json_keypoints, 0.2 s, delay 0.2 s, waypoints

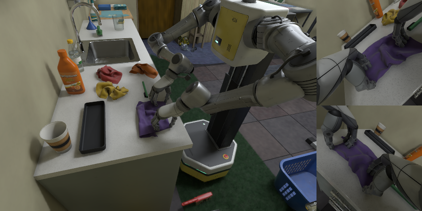R 507 111 932, 1 5 -100, 98 19 2, 43, tips 14 21 134, 25 81 135, 6 81 135, -12 81 132. L 539 270 931, 1 -5 -100, -97 23 -2, 44, tips 14 -20 134, 25 -81 135, 6 -80 135, -12 -81 131. Base. Camera 727 755 1505, -23 -72 -66, -96 28 3
{"right": {"points": [505.6, 104.5, 1051.5, 476.0, 105.0, 931.0, 537.9, 117.2, 932.4], "thumb": [13.8, 21.4, 134.2], "index": [25.2, 80.7, 135.1], "middle": [6.3, 80.7, 135.3], "ring": [-11.9, 81.2, 131.7]}, "left": {"points": [538.2, 276.8, 1051.0, 508.0, 277.8, 930.6, 570.2, 262.9, 931.8], "thumb": [13.6, -20.3, 134.0], "index": [24.5, -80.6, 135.2], "middle": [6.5, -80.3, 135.3], "ring": [-11.5, -81.2, 131.0]}, "base": [0.0, 0.0, 0.000]}

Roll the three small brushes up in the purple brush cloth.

{"right": {"points": [505.8, 104.8, 1047.9, 476.9, 105.2, 927.4, 537.8, 117.2, 928.8], "thumb": [13.8, 22.3, 133.9], "index": [25.2, 80.2, 135.0], "middle": [6.3, 78.6, 135.2], "ring": [-10.9, 78.2, 131.7]}, "left": {"points": [537.9, 277.2, 1047.2, 508.3, 278.0, 926.8, 568.5, 263.5, 927.9], "thumb": [13.7, -22.5, 133.9], "index": [24.5, -79.6, 135.3], "middle": [6.5, -80.4, 135.2], "ring": [-11.8, -80.8, 131.6]}, "base": [0.3, 0.7, -0.001]}
